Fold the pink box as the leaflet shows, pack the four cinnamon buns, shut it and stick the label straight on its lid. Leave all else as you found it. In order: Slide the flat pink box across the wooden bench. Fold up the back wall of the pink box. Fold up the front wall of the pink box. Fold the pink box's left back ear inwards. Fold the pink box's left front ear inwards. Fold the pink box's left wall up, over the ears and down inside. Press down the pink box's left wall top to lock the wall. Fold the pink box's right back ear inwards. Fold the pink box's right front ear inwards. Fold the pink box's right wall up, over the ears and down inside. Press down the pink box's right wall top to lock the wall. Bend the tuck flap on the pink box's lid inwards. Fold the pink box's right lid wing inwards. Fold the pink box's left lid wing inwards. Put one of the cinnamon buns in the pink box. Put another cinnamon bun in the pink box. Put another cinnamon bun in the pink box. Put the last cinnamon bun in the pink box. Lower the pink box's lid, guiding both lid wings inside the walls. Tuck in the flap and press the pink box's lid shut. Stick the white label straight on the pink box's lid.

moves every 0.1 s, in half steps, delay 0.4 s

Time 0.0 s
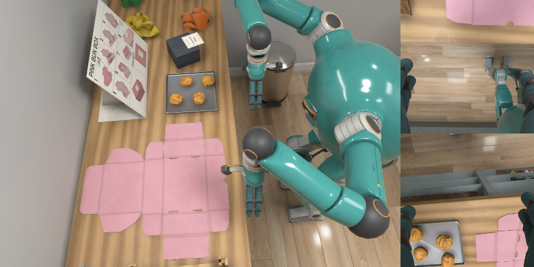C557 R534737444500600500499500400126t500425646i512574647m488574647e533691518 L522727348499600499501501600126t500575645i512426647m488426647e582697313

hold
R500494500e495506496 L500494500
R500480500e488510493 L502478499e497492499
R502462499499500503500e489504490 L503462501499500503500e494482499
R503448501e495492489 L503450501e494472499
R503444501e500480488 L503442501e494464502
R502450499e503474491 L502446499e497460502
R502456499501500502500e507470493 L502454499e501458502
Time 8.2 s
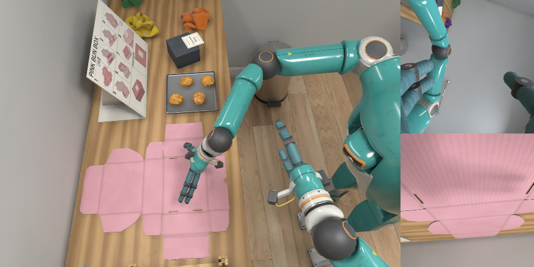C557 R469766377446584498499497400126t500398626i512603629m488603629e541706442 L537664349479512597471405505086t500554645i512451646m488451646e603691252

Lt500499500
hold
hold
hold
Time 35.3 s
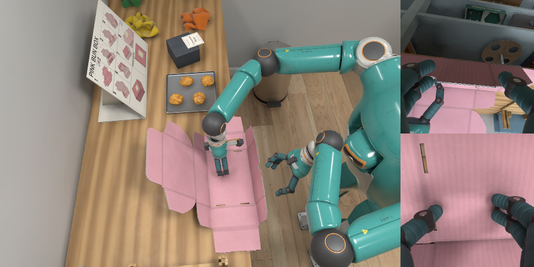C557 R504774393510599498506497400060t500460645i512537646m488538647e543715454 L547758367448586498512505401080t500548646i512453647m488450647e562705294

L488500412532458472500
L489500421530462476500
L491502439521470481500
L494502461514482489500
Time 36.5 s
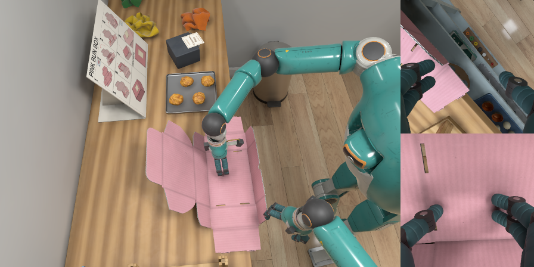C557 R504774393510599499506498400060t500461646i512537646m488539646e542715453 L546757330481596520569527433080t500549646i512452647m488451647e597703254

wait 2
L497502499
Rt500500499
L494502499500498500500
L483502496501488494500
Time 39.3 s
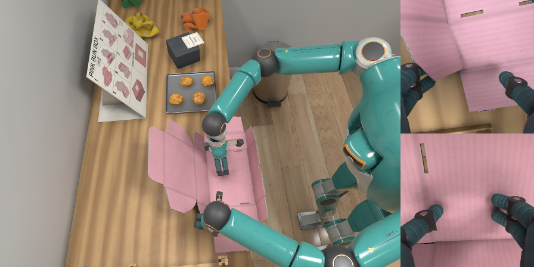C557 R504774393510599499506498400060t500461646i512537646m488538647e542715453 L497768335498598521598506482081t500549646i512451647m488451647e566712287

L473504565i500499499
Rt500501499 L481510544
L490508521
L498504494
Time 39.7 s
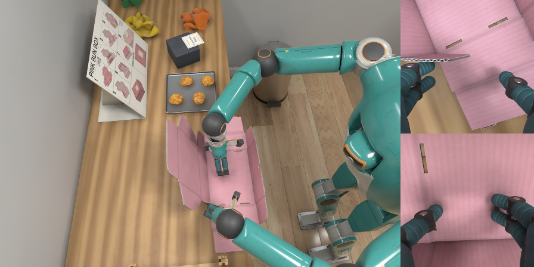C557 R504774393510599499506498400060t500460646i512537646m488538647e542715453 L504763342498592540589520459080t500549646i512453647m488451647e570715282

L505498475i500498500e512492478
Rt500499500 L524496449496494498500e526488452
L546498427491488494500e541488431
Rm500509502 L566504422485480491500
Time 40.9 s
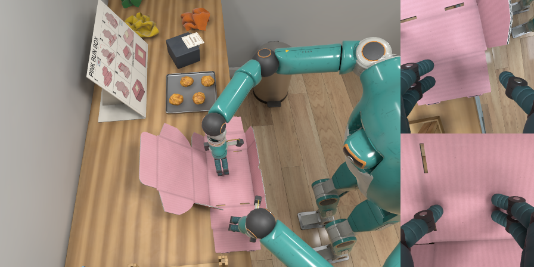C557 R504774393510599498506497400060t500461645i512537646m488538646e543715454 L525763329498597522598507479081t500549646i512451647m488451647e582710266

Rt500499500 L545516552501500497500
L514520570
Rm500509503 L493522574
L473512546504504500500
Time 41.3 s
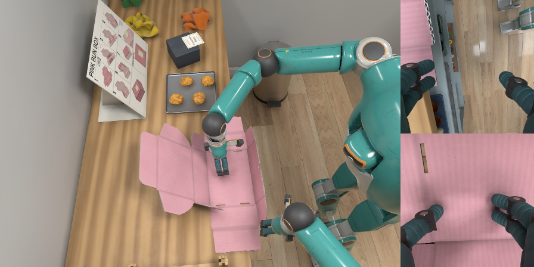C557 R504774393510599499506498400059t500461646i512537646m488538646e542715453 L548763327498599515599504488080t500549646i512452647m488451647e593705257

L452500507507508500500
L439496475512516504500
L432498461519524507500
L432500472526532511500i500499500
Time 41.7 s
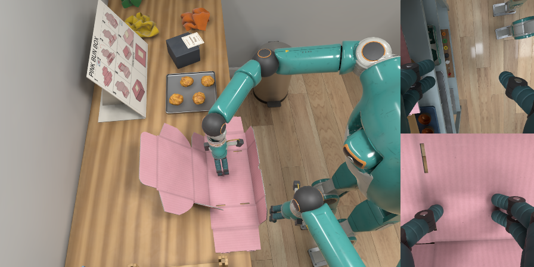C557 R504774393510599499506498400060t500461645i512537646m488538646e542715453 L554767340499599516599503488080t500549646i512452647m488451647e585710263

L435500499530538514500
L455496534524530511500
L475490564514518507500i500495500e469510530
Rm500511503 L493494578i500495499m500488500e464504533
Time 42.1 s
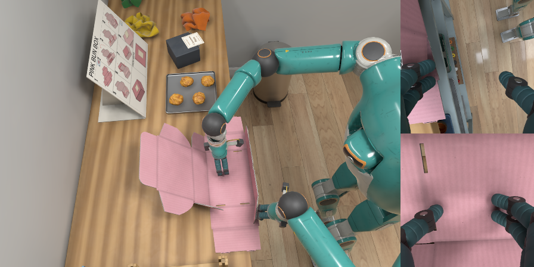C557 R504774393510599498506498400060t500461645i512537646m488538646e542715453 L543766338499597524597507477079t500549646i512453647m488452647e586711262

L504502576501504502500m500485500
R505536504 L504508554i500492500m500482500
Rm500512503 L500510529i500495500m500478499
L492510505i500500501m500476499
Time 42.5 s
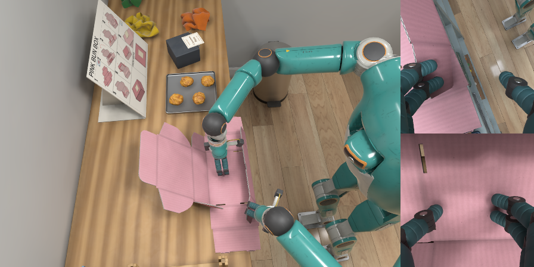C557 R504773392510599498506497400059t500461646i512537646m488537646e542715454 L534764343498592540590520460073t500549646i512456647m488463647e585714264

L486508485i500502500m500474499
R507534503 L479510449m500472498
L478510412m500472498
L489510409i500501500m500476497
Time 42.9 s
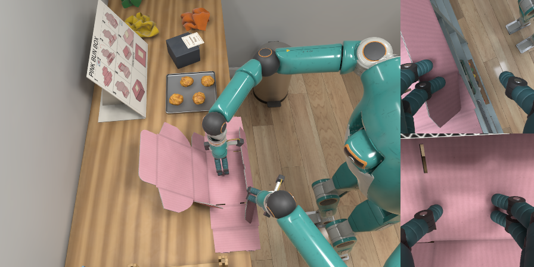C557 R504773392510599498506497400060t500461646i512537646m488537646e543715454 L536763352496591541589522460075t500549646i512450647m488464646e581715267

Rm500504502 L498508430
Rm500501502 L499506462m500488497
R509530503m500499502 Lm500495499
R509532503m500497502 L499502498m500501500
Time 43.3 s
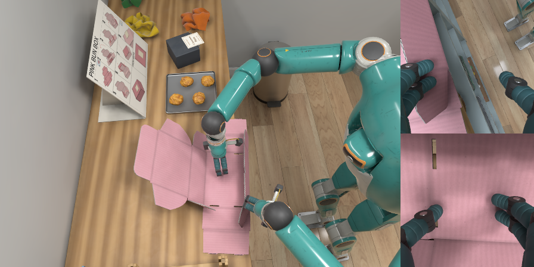C557 R503774393510599497505497400063t500461646i512537646m488544647e542715454 L534765342497591541588521458082t500549646i512451647m488450647e586715263

R509534503m500496502 Lm500505501
Rt500505499i500497500m500499500 Lm500508501
Rt500514498i500491499m500491500 Lm500509501
Rt500522496i500485498m500484499 Lm500508501
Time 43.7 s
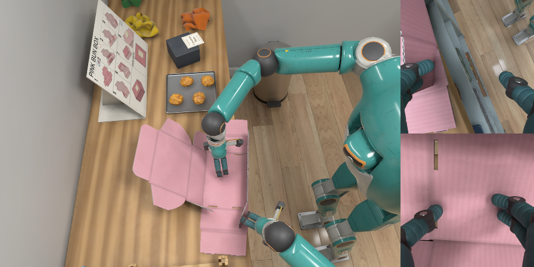C557 R503774393510599498506497400064t500460646i512537646m488546647e542715454 L534765333498591541589521458088t500549646i512452647m488436645e591714259

Rt500519496m500482499 Lm500507501
R510532501t500514497i500495499m500486500 Lm500506501
Rt500509499i500502501m500488501 Lm500505500
Rt500506499i500506501m500490501
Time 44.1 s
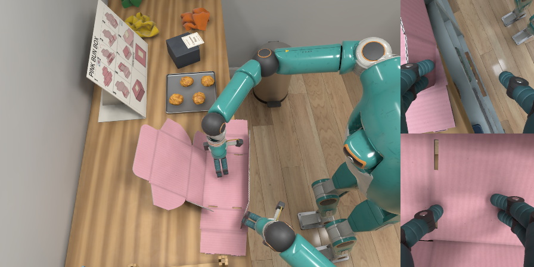C557 R503774393510599498506497400061t500463645i512534646m488547646e543716454 L534765332498591541589521458084t500549646i512452647m488444646e591714259

Rt500504500i500506502m500492502
Rt500503500i500505501m500494502
Rt500502501i500505501m500495502 Lm500499500
Rt500502500m500496502 L510504501496494498500
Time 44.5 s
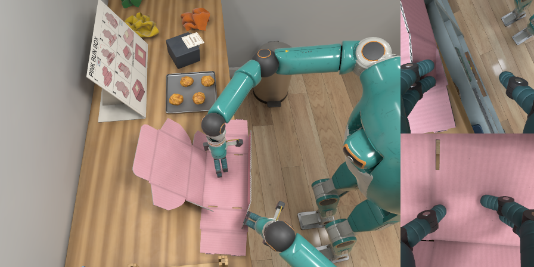C557 R503774393510599499506498400054t500465645i512524645m488548645e542715453 L534765333498591541589521458080t500549646i512452647m488452647e591714259

Rt500501500 L525506505492488495500
Ri500502500m500497502 L547508510486482493500m500498500
L564512514479476490500
Rt500501500m500498502 L570512516476472489500e494482502
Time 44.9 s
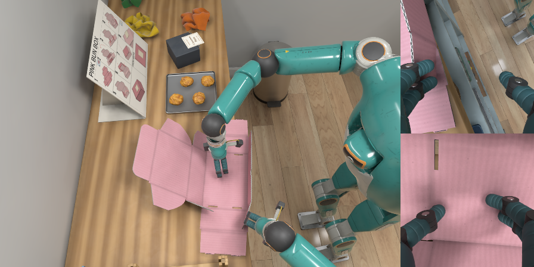C557 R503774393510599499506499400058t500464645i512531646m488546645e542715453 L534765332498591541589521458079t500549646i512452647m488454646e591714259

L569512515476472489500
L555510512480476491500
L540508510486484493500
L520504506492492495500
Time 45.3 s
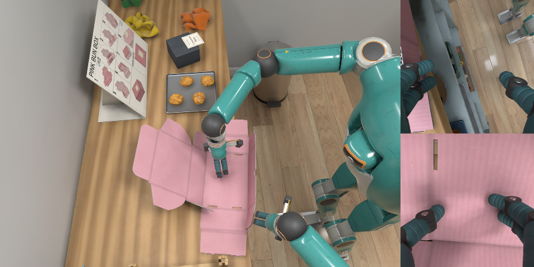C557 R503774392510599499506499400060t500463645i512534647m488546645e542715453 L544767334498595531594513469080t500549646i512452647m488453646e592712258

hold
hold
hold
R509530503
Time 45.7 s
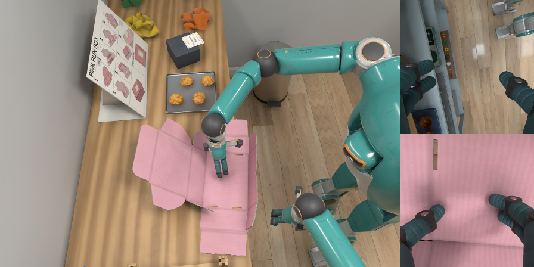C557 R503774392510599499506498400060t500463645i512534647m488546645e542716453 L556769336499599516599504484080t500549646i512452647m488452646e590710259

R510528505506496494500
R512524507506492494500
R514524507506490494500i500501500
R515522509507488496500
R516522511507488496500
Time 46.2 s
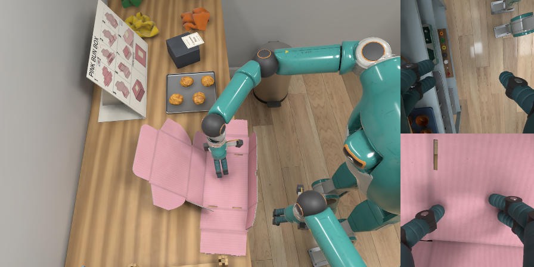C557 R503774392510599499506498400060t500463645i512534647m488546645e542716453 L557769337499599515599503485080t500549646i512452647m488452646e589710260

R512522511507488496500t500498500i500503500
R512522511507488496500
R512522511507490496500
R511522510507492496500t500498500i500502500m500490501 L500502500
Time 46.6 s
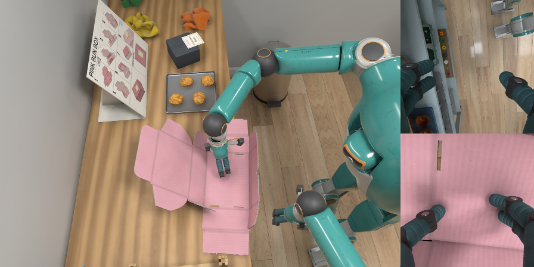C557 R505774393511599500513498401060t500464645i512535647m488547645e542716454 L557769337500599515599503485080t500549646i512452647m488452646e589710260

R510522508508494495500m500488502
Rt500498501m500486502
Rm500485502
Rm500484501
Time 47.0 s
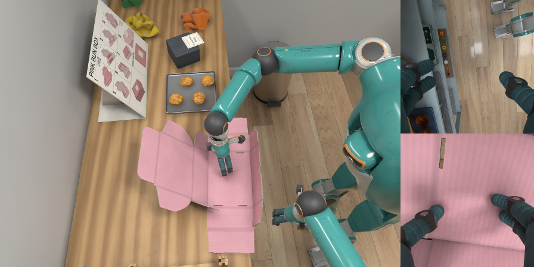C557 R506774394511599500519498402063t500462645i512537647m488548645e543716456 L557769337499599515599503485080t500549646i512452647m488452646e589710260

Rm500483501
R508526509t500501500m500482501
R508530512m500481501
R508532512m500481500
R506534513509498496500m500480500
R506536513m500479500
